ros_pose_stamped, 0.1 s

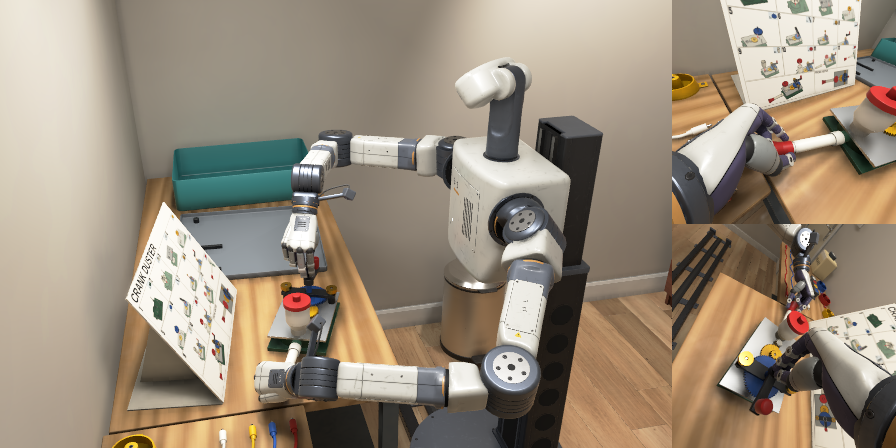R 497 -21 120, 1 1 -100, 34 94 1, 0, tips 15 39 125, 23 47 125, 7 49 125, -10 42 59, -22 40 53. L 596 239 36, -23 -65 -72, -94 33 0, 11, tips 14 -29 124, 15 -64 126, 7 -45 63, -10 -43 56, -22 -42 51. Base. Camera 676 1303 926, -16 -88 -45, -98 20 -2
right_pose: {position: {x: 0.4971, y: -0.0208, z: 0.1197}, orientation: {x: 0.175, y: 0.984, z: 0.006, w: 0.005}}
right_gripper: {position: 0.0000}
right_thumb: {thumb_x: 0.0147, thumb_y: 0.0394, thumb_z: 0.1249}
right_index: {index_x: 0.0233, index_y: 0.0474, index_z: 0.1247}
right_middle: {middle_x: 0.0066, middle_y: 0.0490, middle_z: 0.1246}
right_ring: {ring_x: -0.0099, ring_y: 0.0420, ring_z: 0.0590}
right_little: {little_x: -0.0217, little_y: 0.0405, little_z: 0.0534}
left_pose: {position: {x: 0.5957, y: 0.2391, z: 0.0362}, orientation: {x: 0.536, y: -0.758, z: 0.217, w: 0.303}}
left_gripper: {position: 0.0108}
left_thumb: {thumb_x: 0.0141, thumb_y: -0.0286, thumb_z: 0.1244}
left_index: {index_x: 0.0150, index_y: -0.0639, index_z: 0.1264}
left_middle: {middle_x: 0.0066, middle_y: -0.0450, middle_z: 0.0631}
left_ring: {ring_x: -0.0101, ring_y: -0.0429, ring_z: 0.0558}
left_little: {little_x: -0.0219, little_y: -0.0417, little_z: 0.0505}
base: {forward: 0.0000, left: 0.0000, turn_left: 0.000}

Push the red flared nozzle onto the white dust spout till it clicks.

right_pose: {position: {x: 0.4964, y: -0.0230, z: 0.1051}, orientation: {x: 0.174, y: 0.985, z: -0.001, w: 0.000}}
right_thumb: {thumb_x: 0.0157, thumb_y: 0.0490, thumb_z: 0.1225}
right_index: {index_x: 0.0223, index_y: 0.0436, index_z: 0.1239}
right_middle: {middle_x: 0.0064, middle_y: 0.0473, middle_z: 0.1239}
right_ring: {ring_x: -0.0100, ring_y: 0.0422, ring_z: 0.0588}
right_little: {little_x: -0.0211, little_y: 0.0406, little_z: 0.0541}
left_pose: {position: {x: 0.5962, y: 0.2376, z: 0.0339}, orientation: {x: 0.535, y: -0.757, z: 0.216, w: 0.305}}
left_gripper: {position: 0.0250}
left_thumb: {thumb_x: 0.0152, thumb_y: -0.0186, thumb_z: 0.1244}
left_index: {index_x: 0.0151, index_y: -0.0754, index_z: 0.1253}
left_middle: {middle_x: 0.0066, middle_y: -0.0455, middle_z: 0.0666}
left_ring: {ring_x: -0.0101, ring_y: -0.0409, ring_z: 0.0583}
left_little: {little_x: -0.0214, little_y: -0.0402, little_z: 0.0535}
